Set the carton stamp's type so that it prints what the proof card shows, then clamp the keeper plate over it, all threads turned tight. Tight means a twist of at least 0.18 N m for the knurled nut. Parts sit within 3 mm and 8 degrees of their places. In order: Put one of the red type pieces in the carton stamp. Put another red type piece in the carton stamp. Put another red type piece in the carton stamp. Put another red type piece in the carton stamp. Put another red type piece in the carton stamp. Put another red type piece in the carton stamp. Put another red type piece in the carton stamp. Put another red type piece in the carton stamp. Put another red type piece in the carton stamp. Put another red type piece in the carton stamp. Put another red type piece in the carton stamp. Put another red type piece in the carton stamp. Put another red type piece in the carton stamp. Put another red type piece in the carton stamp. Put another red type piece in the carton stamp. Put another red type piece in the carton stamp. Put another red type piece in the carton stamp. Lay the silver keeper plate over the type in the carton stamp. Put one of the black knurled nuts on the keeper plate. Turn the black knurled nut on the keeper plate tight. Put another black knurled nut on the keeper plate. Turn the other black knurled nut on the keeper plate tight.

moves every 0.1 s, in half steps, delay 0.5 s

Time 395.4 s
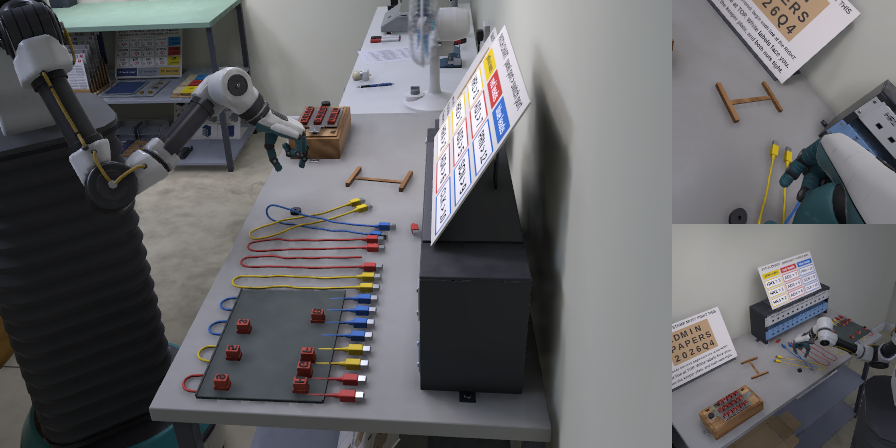C528 R465651600500600500598499521022t515521624i515573626m506543574r490541566l478539559e379639557

R499540502
R499526502
R499512502
hold
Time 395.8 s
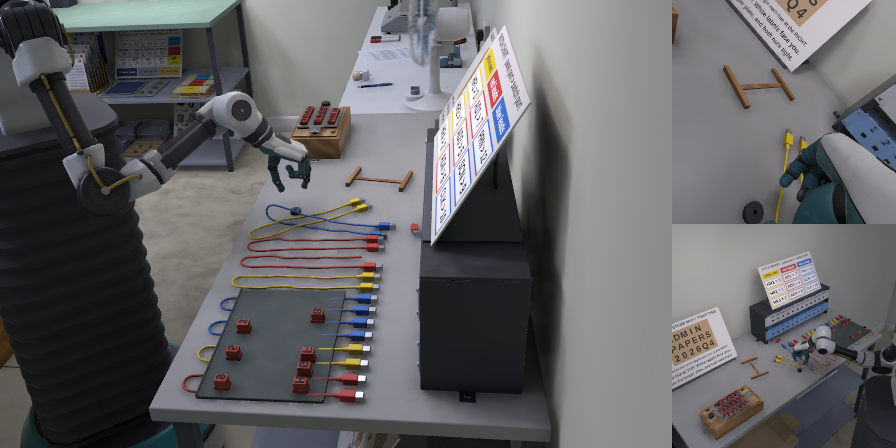C528 R465666600500600500598500521022t515521624i515573626m506543574r490541566l478539559e374642560

hold
Rt500504500i500494500
hold
Rt500504500i500493499
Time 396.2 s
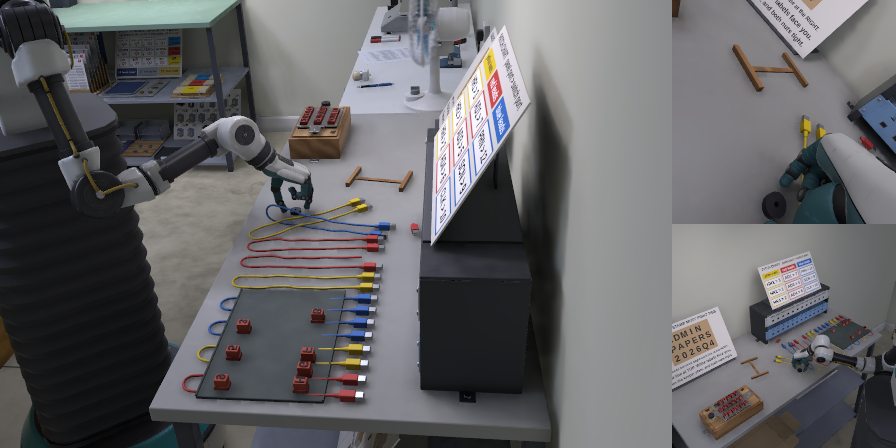C528 R466677600500600500598500521022t515521624i515573626m506543574r490541566l478539559e370644562

Rt500503500i500493499
Rt500503500
Rt500503500i500496500
Rt500504500i500496500
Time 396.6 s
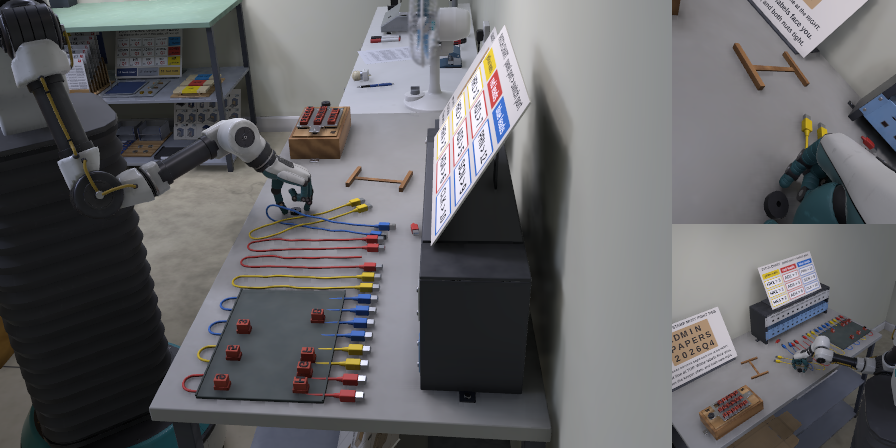C528 R466678600500600501598499521017t515524624i515569626m506543574r490541566l478539559e370644562

Rt500502500i500498500
Rt501506498i501494498m500500498r500500498l501501498
Rm500500497r500500497
Rt501509498i501493498m500500497l501501497
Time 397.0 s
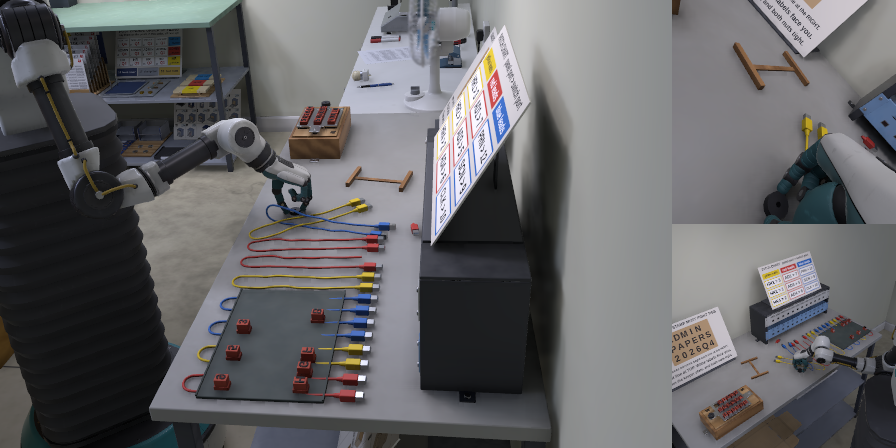C528 R465678600500600500598500521012t515526624i515564625m506543574r490541566l478539559e370644562

R499498502m500500497r500500497
Rt500508499m500500497r500500497l500500498
Rm500500497l500500498
Rm500500497r500500497l500500498
hold
Ri501492498m500501497r499501498l500501498
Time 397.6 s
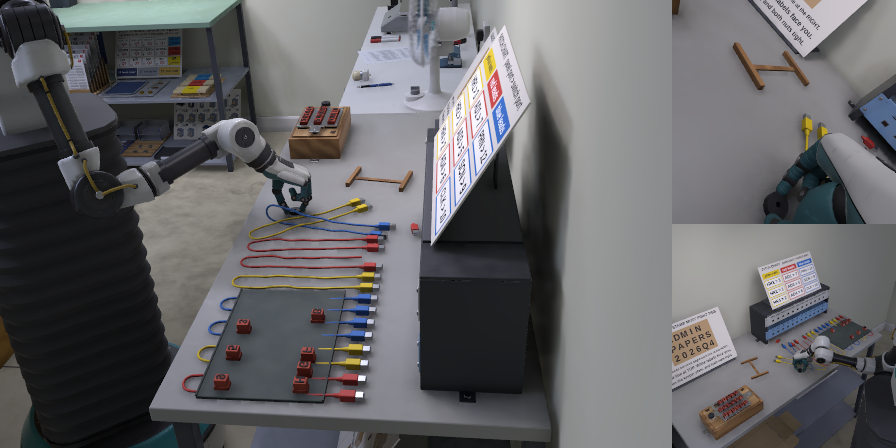C528 R466678600500600500598500521010t515528624i515562625m506543571r490541563l479540557e370644562

hold
R499494502
R499486502
R499470502
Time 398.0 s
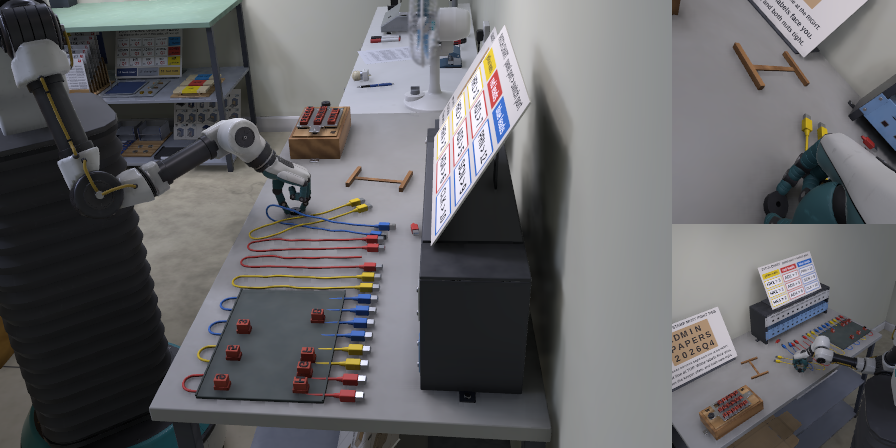C528 R465678600500600500598500521010t515528624i515563625m507543567r491541559l479540554e370644562

R499448502
R499418502
R500388503
R502386507500492500500
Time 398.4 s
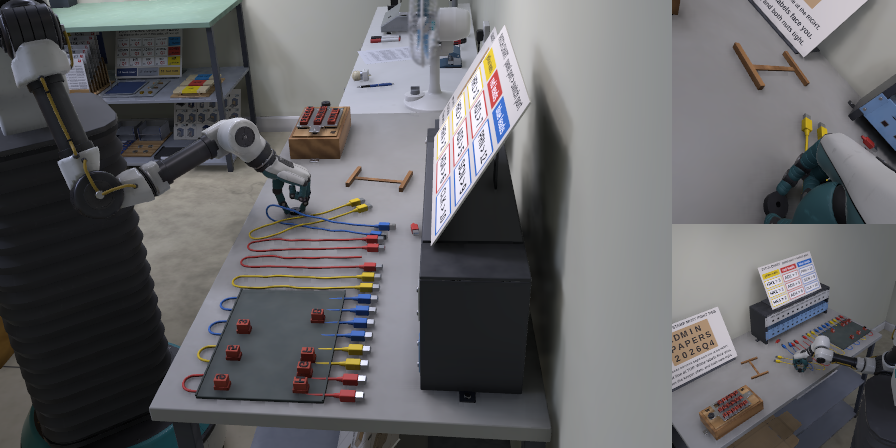C528 R465677600500600500598500521011t515528624i515562625m507544565r490541558l479541552e370644562

R504416514499480502500
R512452526499460502500
R519478540500436500500
R524494549500418500500
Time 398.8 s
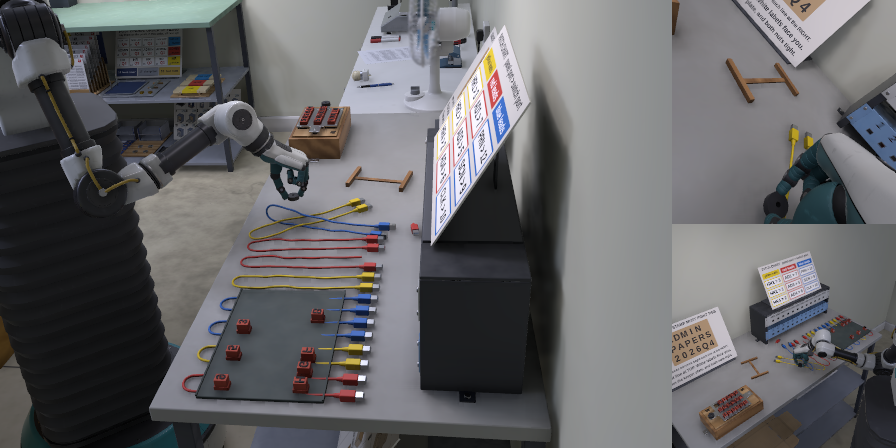C528 R465665600501600500598499521011t515528624i515562625m507544565r490541558l478541552e372643560

R526498553500412500500
R527496554500410500500
R528496557503408500500
R528496557503408500500
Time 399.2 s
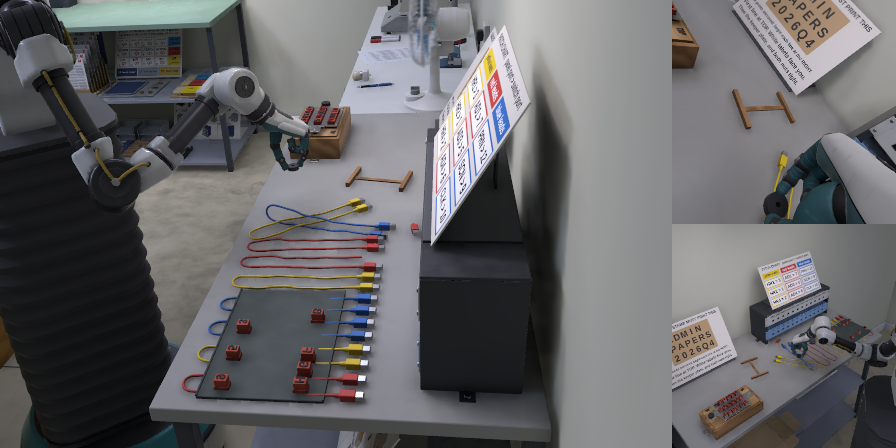C528 R467651603500600500592500540011t515528624i515562625m507544565r490541558l478541552e382637556

R526498556501410498500
R525496555501412498500
R523496551500418500500
R518494544500428500500
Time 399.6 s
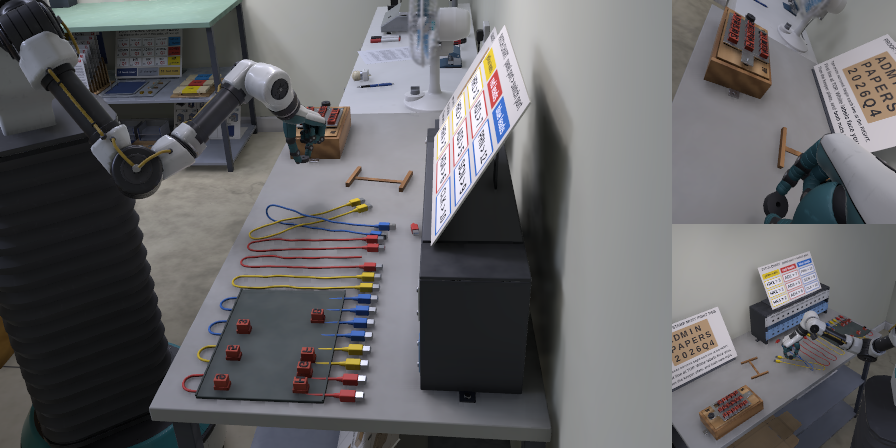C528 R473651613500600499552501586011t515528624i515562625m507544565r490541558l478541552e393632560

R510494532500446500500
R505494519500466497500
R499496507500484497500
hold
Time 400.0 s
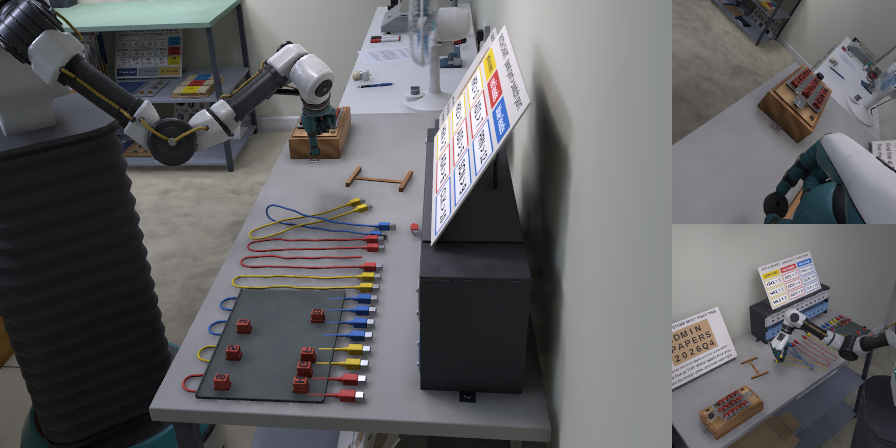C528 R479651625499600500485500599011t515528624i515562625m507544565r490541558l478541552e412621585

hold
Rt502508498i501493498r500501499
hold
hold
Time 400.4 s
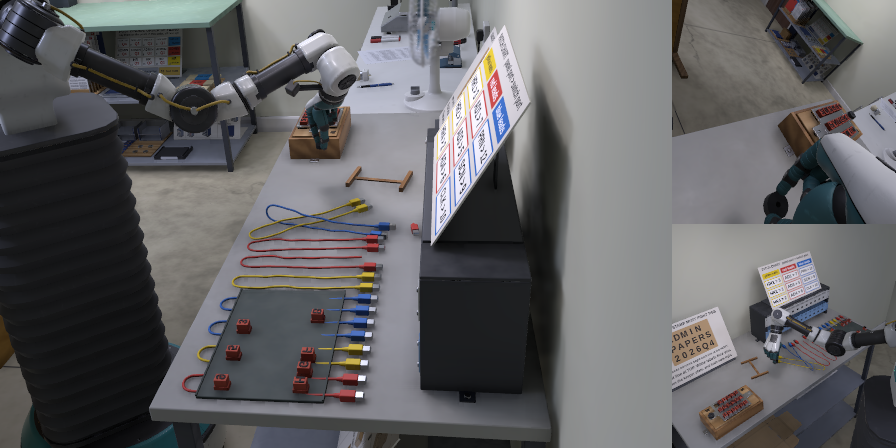C528 R481651630500600500459500591011t515528624i515562625m507544565r490541558l478541552e418613594

hold
R496496502
hold
hold
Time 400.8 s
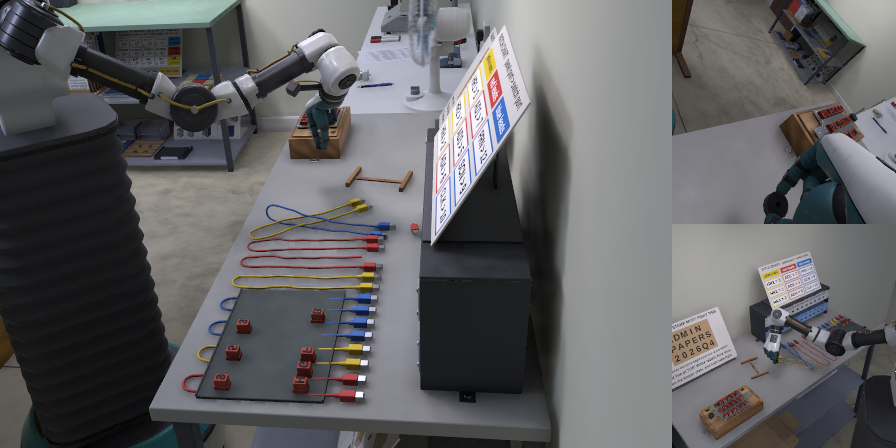C528 R481651630500600500459500591011t515528624i515562625m507544565r490542558l478541552e418612595

hold
B502502508
B505506524
B509510541
B512513553
B514515559
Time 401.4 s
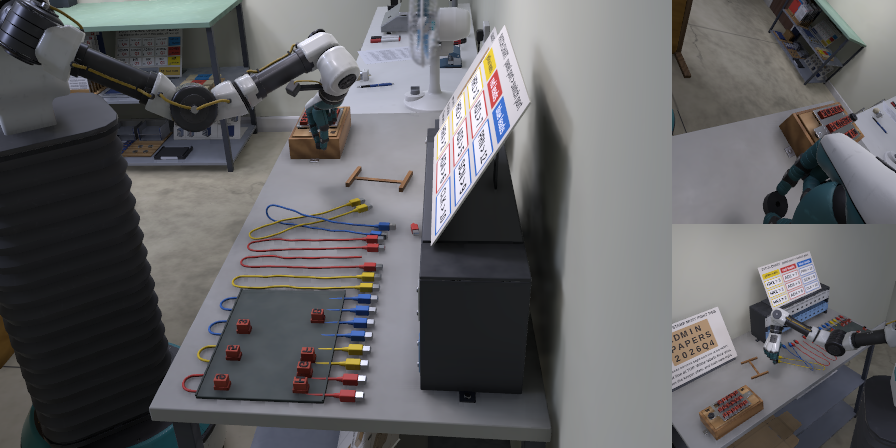C528 R481651630500600500459500591010t516528624i515562625m507544565r490542557l478541552e418613595

Rt500507498 B513514557
B511512548
B508508534
B503503514
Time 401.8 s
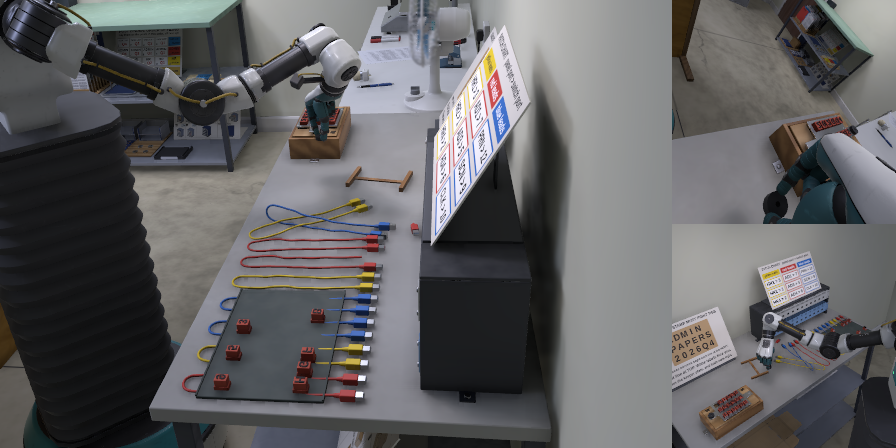C528 R481651652500600501449500586011t516528624i515562625m507544565r490542557l478541552e421612611

hold
hold
hold
hold
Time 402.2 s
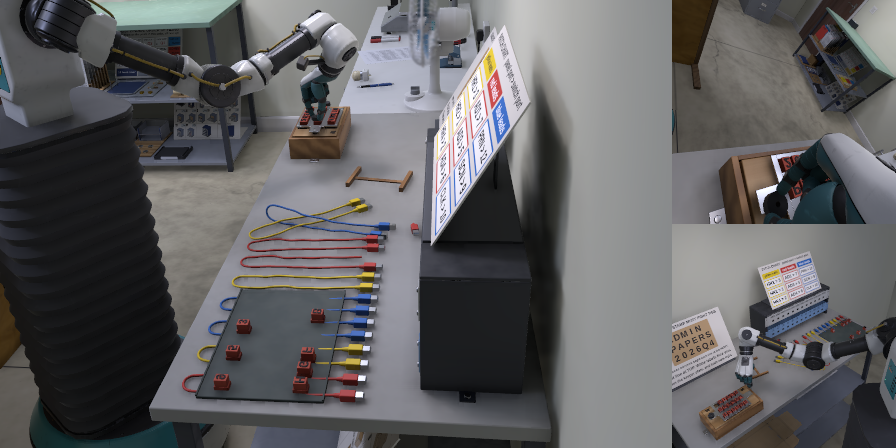C528 R476651683500600500437500578011t515528624i515562625m507544565r490542557l478541552e424613632

hold
hold
hold
hold
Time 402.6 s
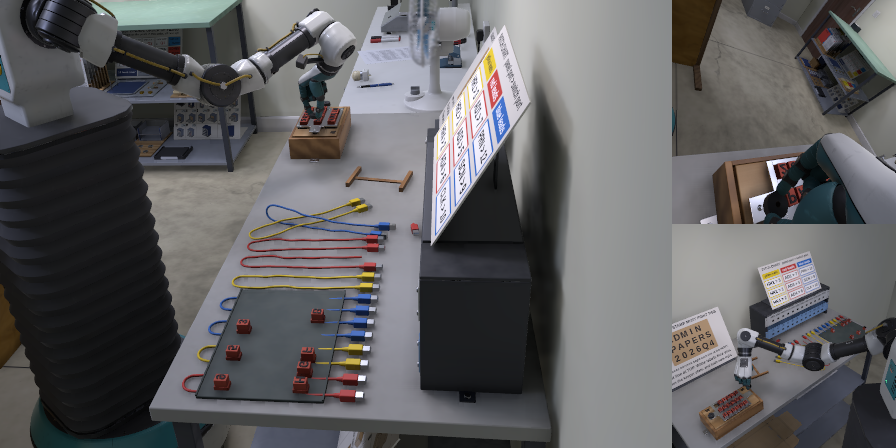C528 R476651682500600500437500577011t515528624i515562625m507544565r490542557l478541552e424613632

hold
hold
R494514500
R492530501
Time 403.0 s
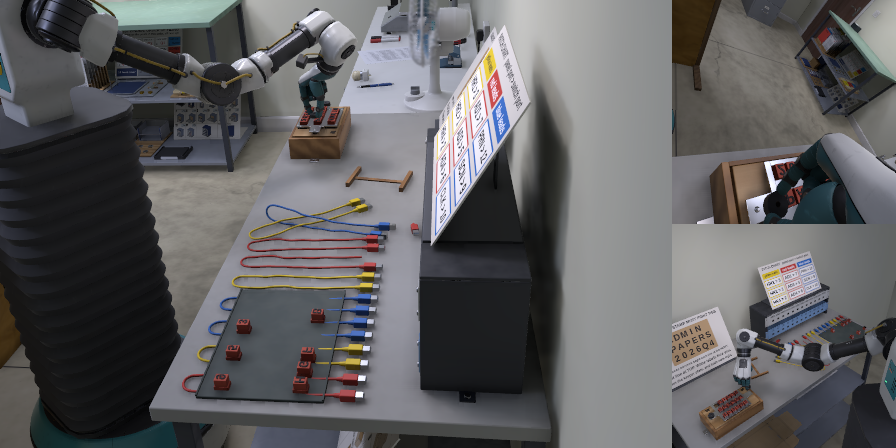C528 R476651683500600500437500577011t515528624i515562625m507544565r490542557l478541552e424612633

R493534499
R496522499
R497510500
hold
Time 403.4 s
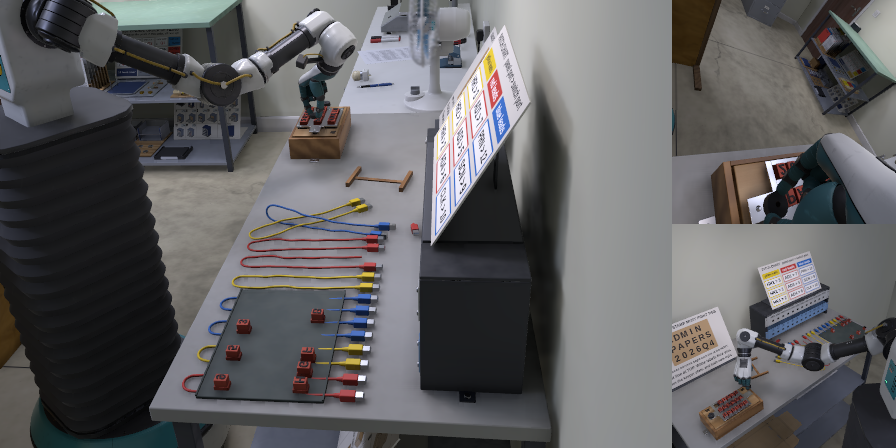C528 R476652683500600500437500577011t515528624i515562625m507544565r490542557l478541552e424613633

hold
hold
R496498499
R496500499
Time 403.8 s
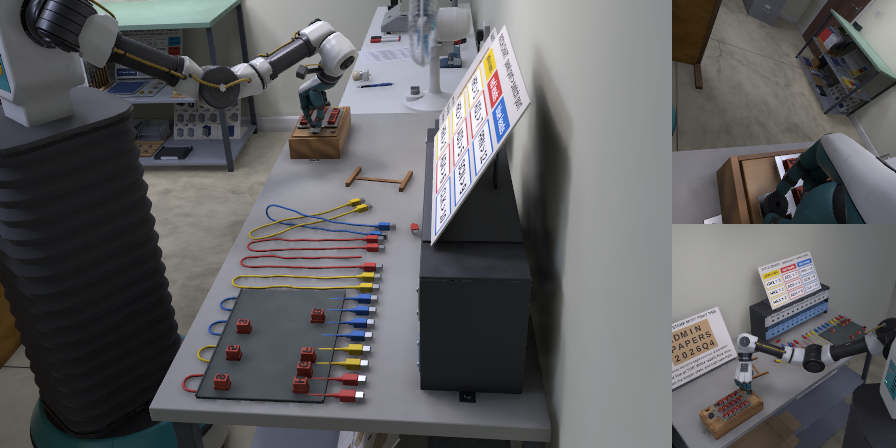C528 R476658683500600500437500577011t515528624i515562625m507544565r490542557l478541552e423614633

R497502500
R497502500
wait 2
Rt499507499i501492498
hold
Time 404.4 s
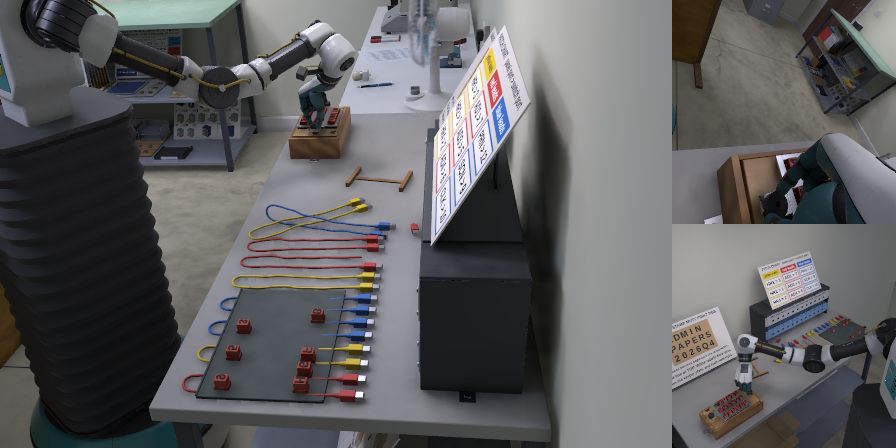C528 R476658683500600500437500577011t515528624i515562625m507544565r490542557l478541552e423614633

hold
Rt500504499i501496499
Rt501500500i500500499
Rt500498500i500502500
Rt500496500i500504500
Rt500496500
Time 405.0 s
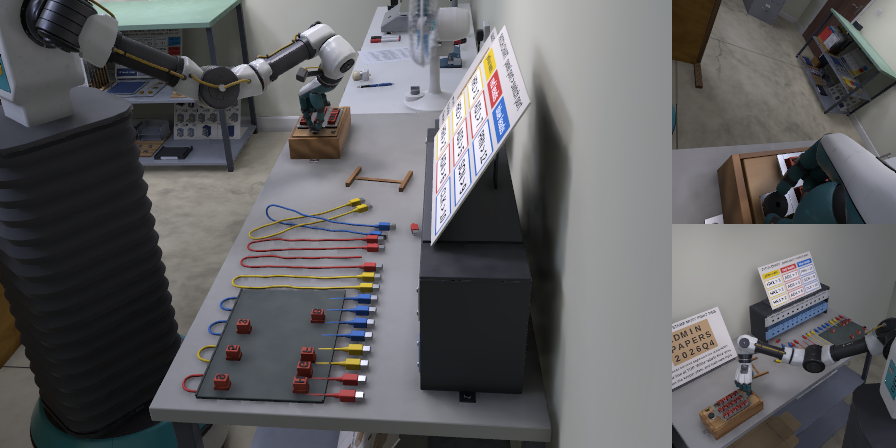C528 R476659683500600500437500577011t515527624i515563625m507544564r490542557l478541552e422614633

Rt500498500i500504500m500500502r500499501l500500501
Rm500499505r500500502
Rm500500506r500499506l501497503
R497498500m500500506l501497504
R498500499m500500505r500500504
Rr500500502
Rr500500502l500500501
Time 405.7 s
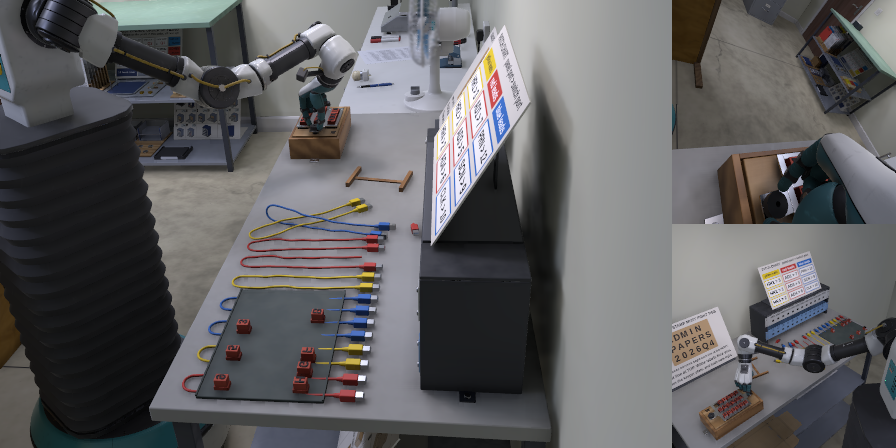C528 R476659683500600500437500577017t515524624i515568625m507544565r490542558l478541552e423614633

Rl500500501
hold
Rr500499501l500501501
Rt500505500i500496500l500501502
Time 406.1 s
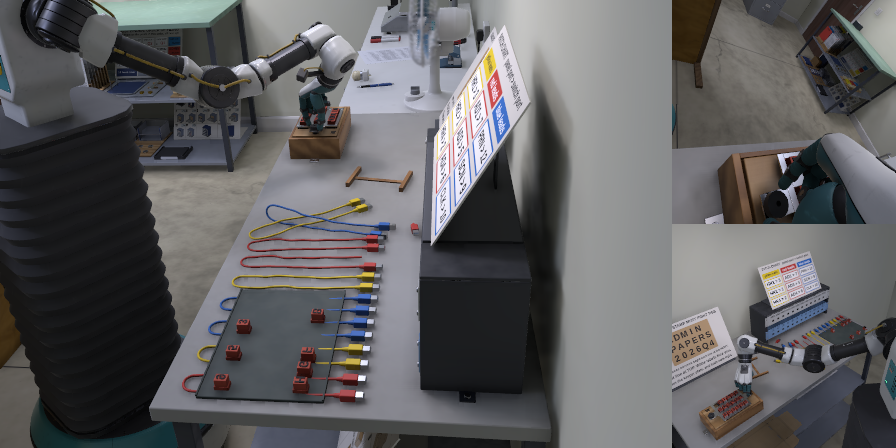C528 R476659683500600500437500577018t515524624i515569625m507544572r490541563l479538557e423614633

hold
Rt500505500i500495500
R498496499t500505500i500495500
R498496499498502499500t500500499i500495500
Rt500503499i500496499
R496498499500506500500t500508498i501491497m500500498r500501498l501501498
R497498497500522500500t501514496i502486495m500500497r500500497
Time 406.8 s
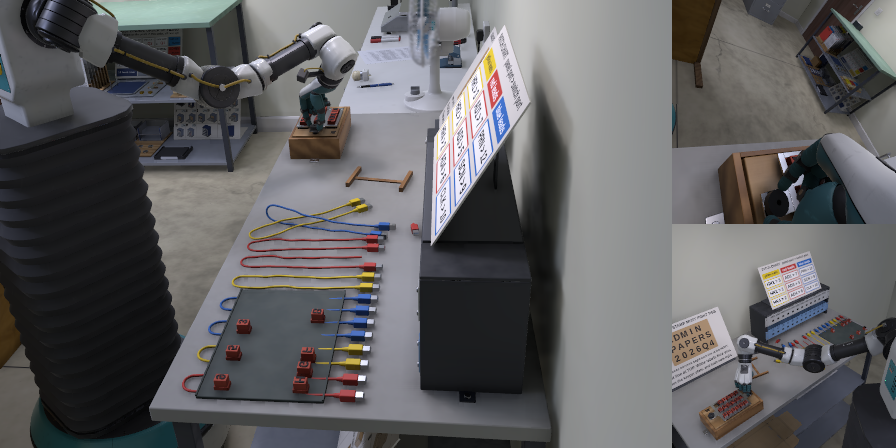C528 R476659683500600500437500577013t515527624i515567625m507544574r490540566l478539559e423614633

R498496499500546500500t501514496m500500497r500500497l501500497
R498496499500574500500t502514496i502486496m500500497r500500497l501500498
R498496499500596500500m500500497r500500497l501500498
R496496499500608500500m500500497r500500497l500500498
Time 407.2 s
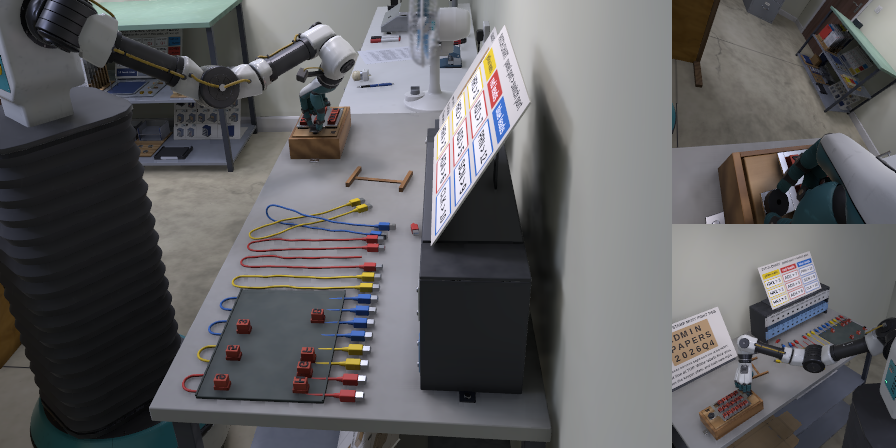C528 R476659683500600500438500578010t515529624i515564626m507544574r490540566l478539560e422614632

R497498500501612498500m500500497r500500497l500500498
R497498500501612498500
R497496500500612500500m500500497r500501497l500501498
R497496500500610500500
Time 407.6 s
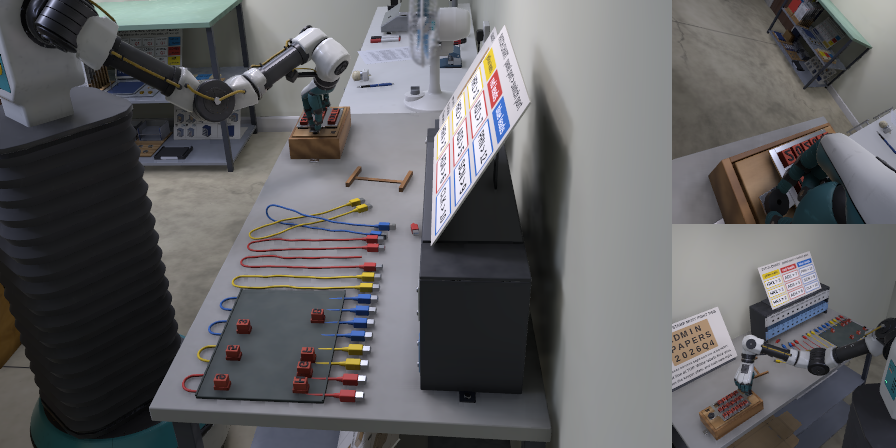C528 R476659682500600499471501596009t515530624i515564625m507544570r490540562l479540556e416626622

R497496500498610499500m500500497l500501498
R497496500498612499500
R497496500497612500500m500501498r499501499l500501499
R497496500497612500500
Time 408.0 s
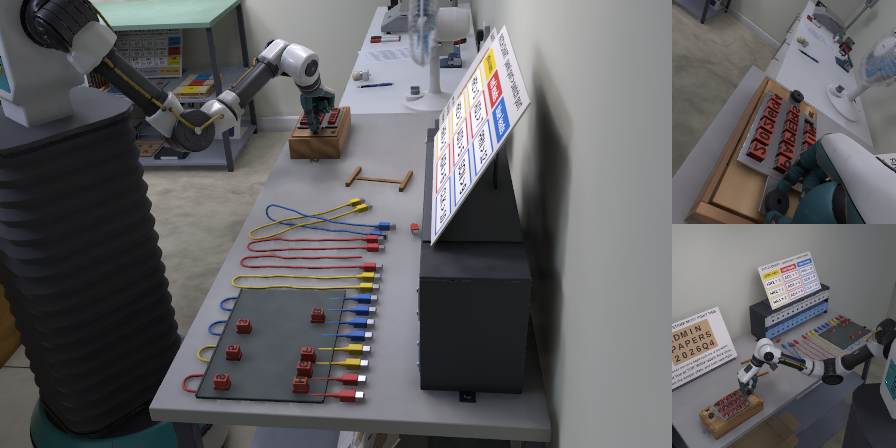C528 R476659682500600500538500593009t515530624i515564625m507544567r490540559l479540554e406635619

R497498500497610500500
R497496500497610500500r500502499
R497496500497610500500
R497496500498610499500
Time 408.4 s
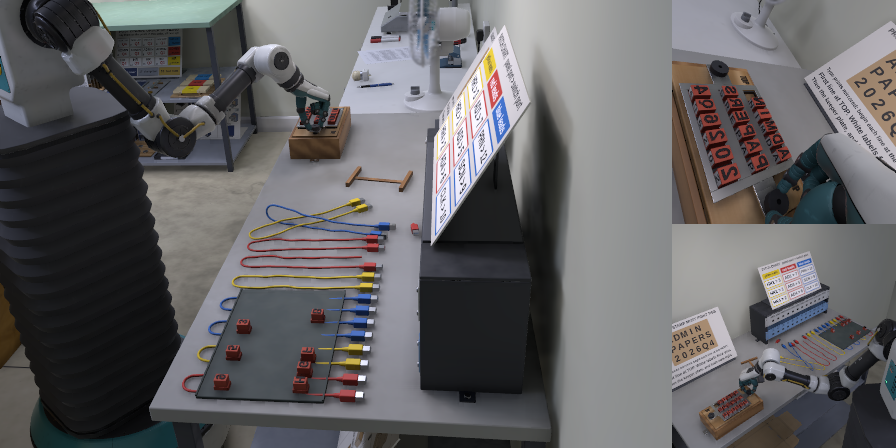C528 R476659682499600501595500530009t515530624i515564625m507544563r490541557l478541552e391639635

R496496499500606500500
R497496497500588500500
R497496497500566500500
R497496497500538500500
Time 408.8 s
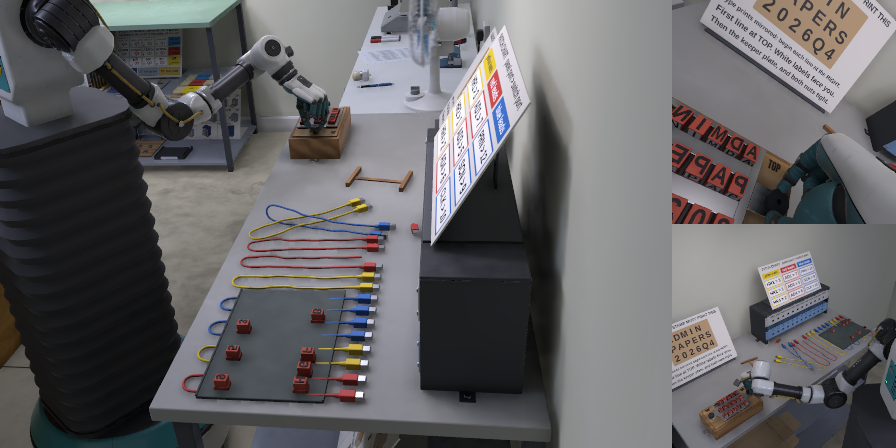C528 R476659683499600500589501455009t515530624i515564625m507545562r490543556l478542551e393631649

hold
hold
R496496499
hold
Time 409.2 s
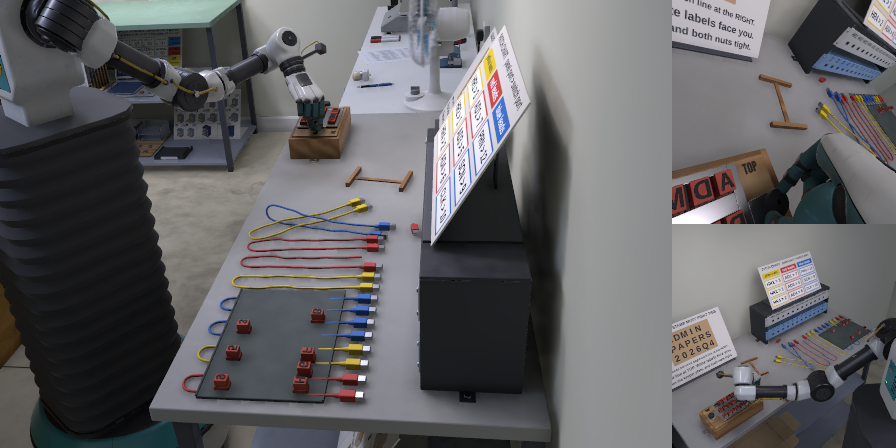C528 R476660683500600500547500412009t515530624i515564625m507545562r490543556l478542551e400619656

R496494499t500507498i501493498
R497492500t500499500i500499500
R497490500500488500500t500498500i500502500
R497490500500466500500t500496500i500504500
R497494500500438500500t500495500i500506500m500500502r500499502l500499501
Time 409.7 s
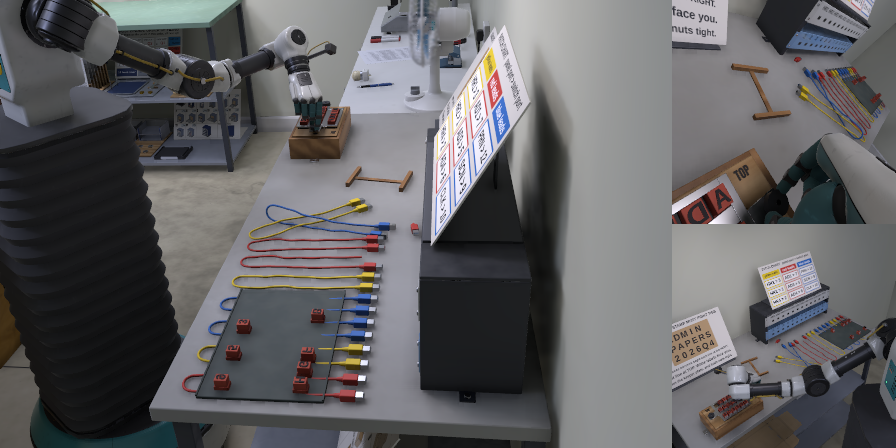C528 R476659682500600500531500405009t515530624i515563625m507545562r490543556l478542551e403615658

R497498500500412500500t500496500i500505500m500498507r500496504l500500503
R497498500501396498500t500498500m500498508r500499505l500499504
R497496500501390498500m499499507r500499503
R497496500500390497500m499501505r500501504l501498504
R498496499500390497500m500500502
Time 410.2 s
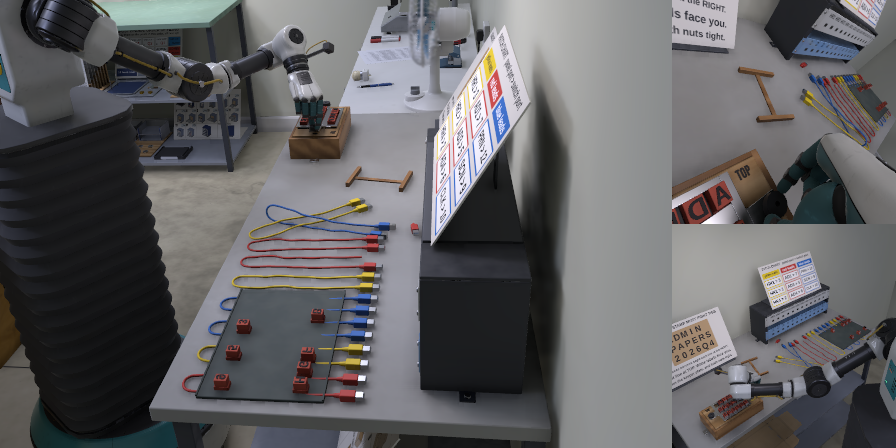C528 R476659682499600500546501411015t515526624i515567625m507545562r490543556l478542551e400621656

R497498500500390500500m500500502r500501503l501499503
R497496500500390500500r500500502
R497496500500388500500
R497496500501388498500m500501501r500499501l500500501
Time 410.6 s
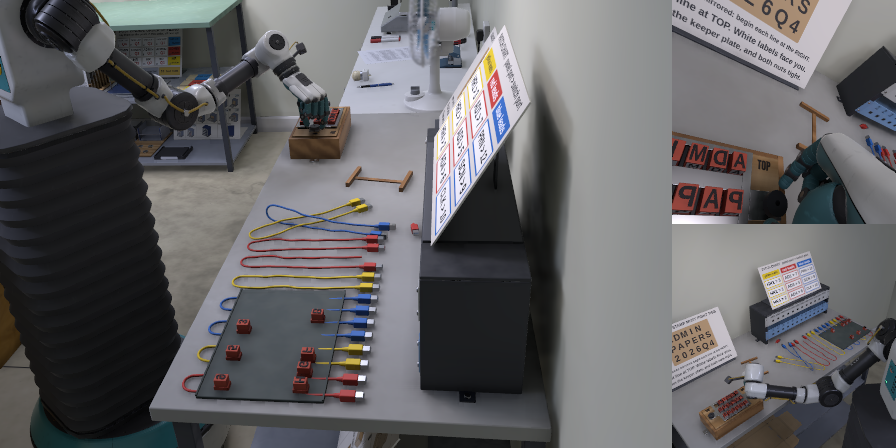C528 R476659682499600501589501454019t515523624i515571625m507543570r490541561l478541555e392632648

R497498500502390501500r500499501
R497498500502390501500
R497496500502390501500
R498496499500388503500
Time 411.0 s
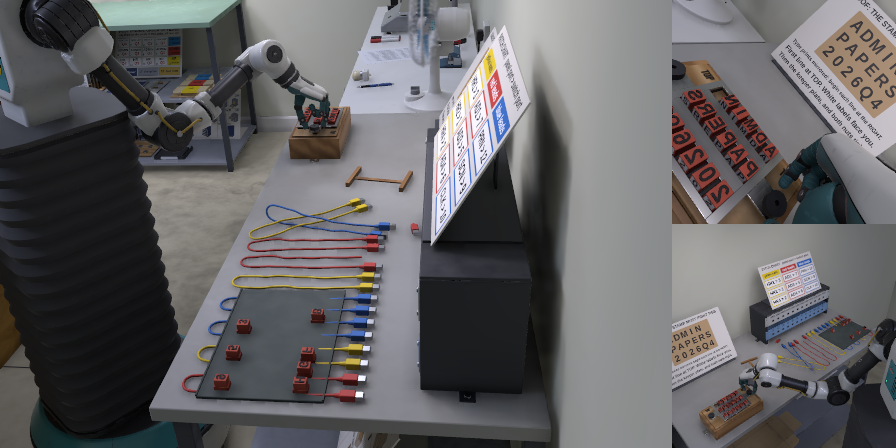C528 R476659682500600499592501539019t515523624i515571625m506543573r490541565l479539559e394639630

R498496499500390503500
R498494499500388503500
R496496499502400501500
R496498502502420501500
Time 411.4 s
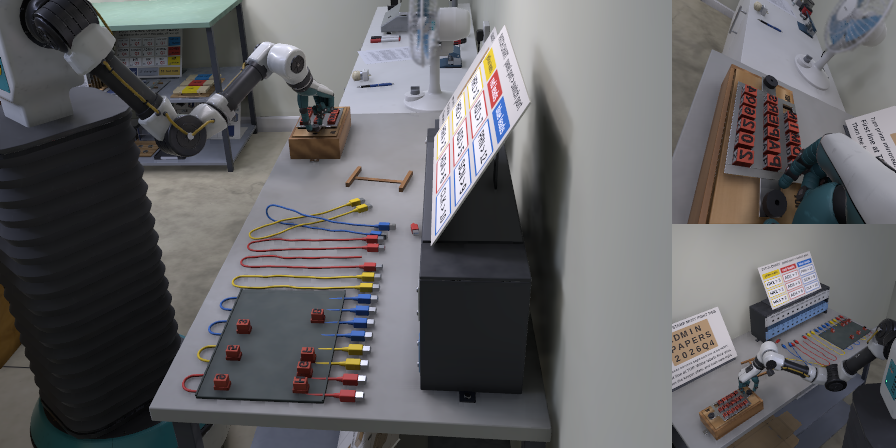C528 R476659682501600499548501588019t515523624i515571625m506544574r490540566l478539560e403637620

R494500500500450500500
R496496499500476500500
hold
hold
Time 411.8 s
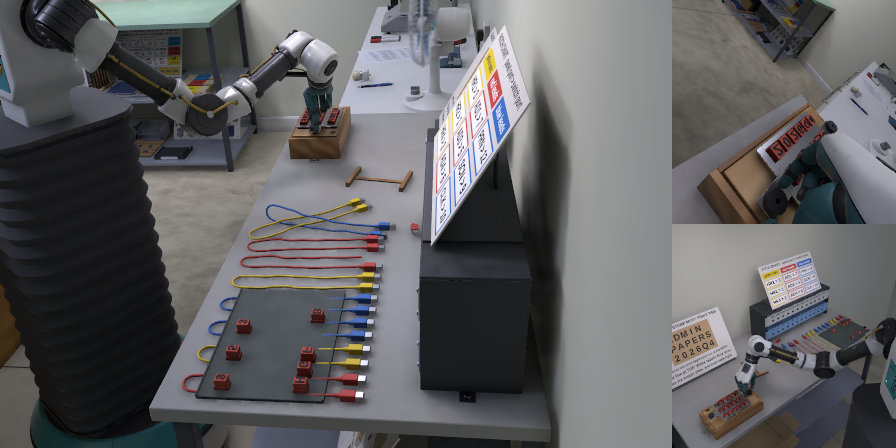C528 R476659682501600499472501596019t515523624i515571625m506544574r490540566l478539560e417624624

hold
Rt501504500i500495500
R496496499
R496496499500502500500t500504500i500495500
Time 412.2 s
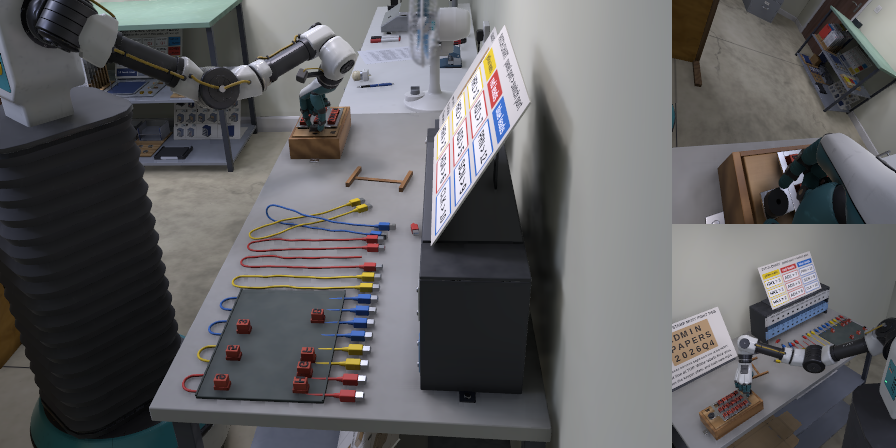C528 R476660683500600500436500577019t515523624i515571625m506544574r490540566l478539560e423614633

Rt500504500i500495500
Ri500499500
R497496500500504500500t500499500i500498499
R497496500500522500500t500504499i501492498m500500499l500500499
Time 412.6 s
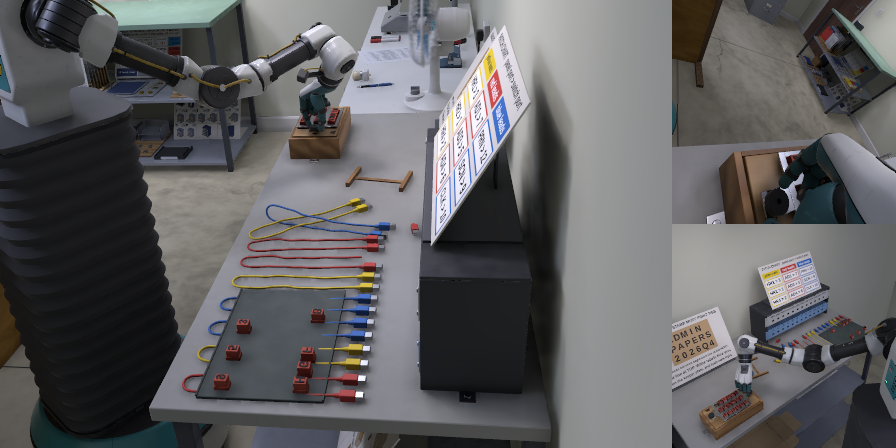C528 R476659682500600500436500577018t515524624i515570626m506544574r490540566l478539560e423614633

R497496500500546500500t501510497i502487496m500500497r500500497l501500497
R497496497498576499500t501514496i502485496
R498496496500596500500m500500497r500500497l501501497
R497496497500608500500t503513497m500500497r500500497l501501497
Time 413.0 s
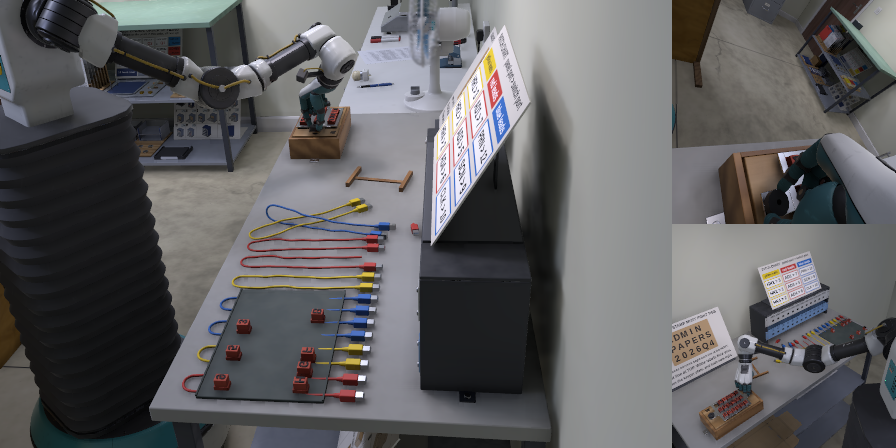C528 R476659682500600500437500578012t515528624i515567626m506544574r490540566l478539560e422615632

R497496500500612500500m500500497
R497496500501612498500t504512497m500500497r500500497l500500498
R497496500501612498500m500500497r500500497l500500498
R497496500498610499500
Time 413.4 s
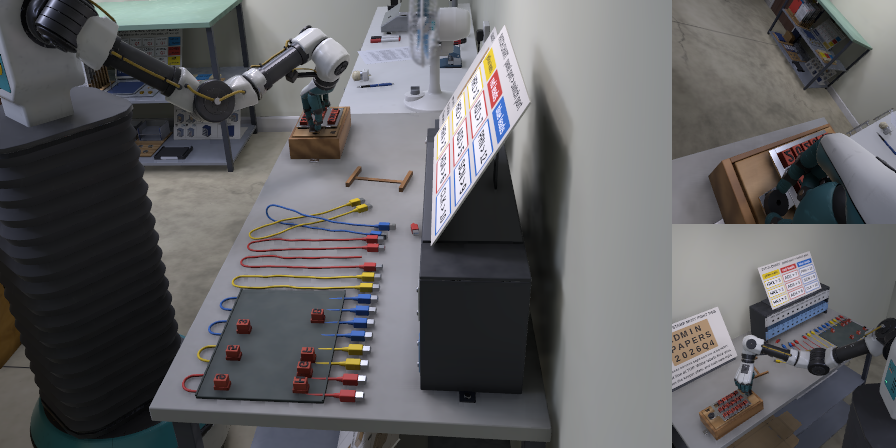C528 R476659682500600499463501593010t514529624i516564625m506544572r490540563l479539557e419622625

R497496500498610499500m500500497r500501498l500501498
R496496502498612499500
R496496502498612499500m500500497r500501498
R496496502497612500500
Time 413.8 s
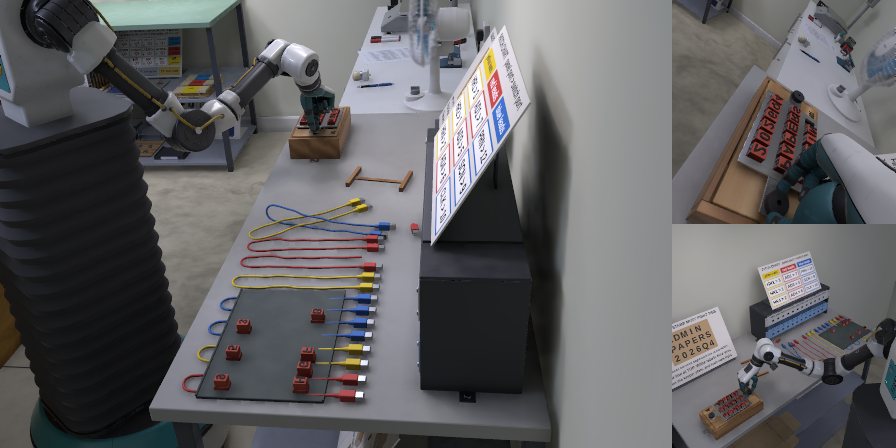C528 R476659682499600500546500589009t514530624i516564625m507544568r490540560l479540554e402637620

R496496502497610500500m500501498r499501499l500501499
R496496502497610500500
R496496502497612500500
R496496502497612500500
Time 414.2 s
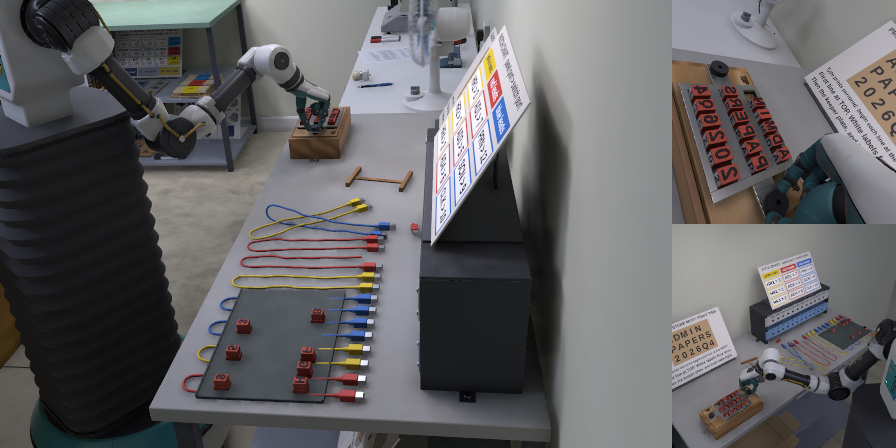C528 R476659682499600501595500531009t515529624i516564625m507544565r490541557l479541552e391639634

R496496502497608500500
R496496502499590502500
R496494499499566502500
R496494499499536502500
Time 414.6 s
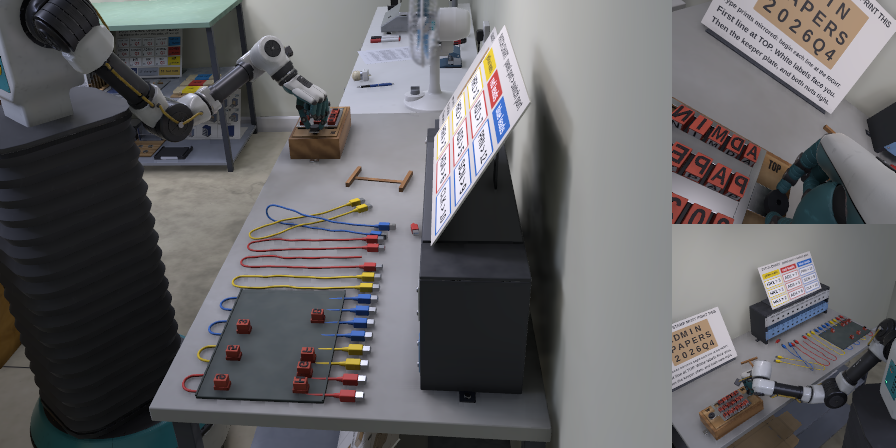C528 R476660682500600501590501455010t515529624i516564625m507545562r490542556l478542551e392631648

hold
hold
hold
R496492502t502506498i501493498
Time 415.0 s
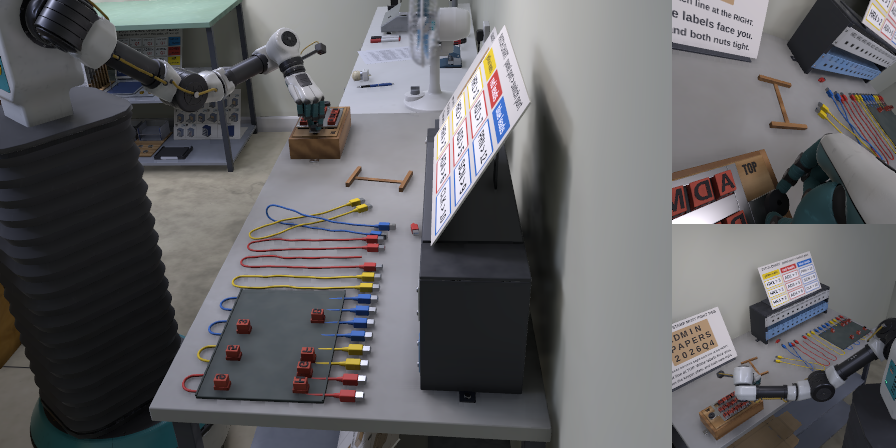C528 R476660682500600501541501409010t514529624i516564625m507545562r490542556l478542551e402617657

R496490502500496500500t499500500i500500501
R496490502500478500500t500498500i500502500
R497492500500454500500t500496500i500504500
R497496500500426500500t500495500i500504499
